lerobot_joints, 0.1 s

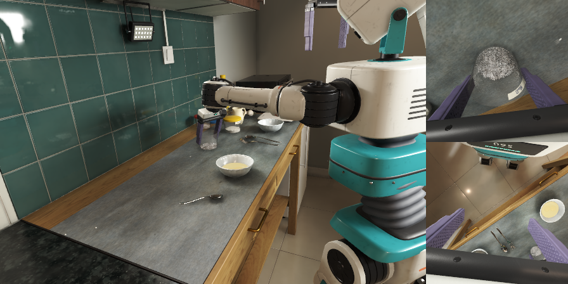R joints 155 4 -103 68 153 -108 67, 304 8 437, 0 0 -100, 0 100 0, 128. L joints 93 37 -100 61 81 -69 46, 676 345 43, 33 12 -94, -33 95 0, 93. Torso joints 392. Camera -477 681 456, 90 -28 -34, -32 -94 -6
{"right_j1.pos": 154.9, "right_j2.pos": 4.4, "right_j3.pos": -103.1, "right_j4.pos": 68.3, "right_j5.pos": 153.3, "right_j6.pos": -107.9, "right_j7.pos": 66.7, "right_grip.pos": 100, "left_j1.pos": 92.8, "left_j2.pos": 37.4, "left_j3.pos": -100.1, "left_j4.pos": 61.1, "left_j5.pos": 81.1, "left_j6.pos": -68.8, "left_j7.pos": 45.8, "left_grip.pos": 73, "t1.pos": 392.3}

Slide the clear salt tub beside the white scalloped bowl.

{"right_j1.pos": 155.0, "right_j2.pos": 4.4, "right_j3.pos": -103.0, "right_j4.pos": 68.3, "right_j5.pos": 153.3, "right_j6.pos": -107.9, "right_j7.pos": 66.7, "right_grip.pos": 100, "left_j1.pos": 92.9, "left_j2.pos": 37.5, "left_j3.pos": -100.0, "left_j4.pos": 61.4, "left_j5.pos": 81.1, "left_j6.pos": -69.0, "left_j7.pos": 45.9, "left_grip.pos": 71, "t1.pos": 392.3}
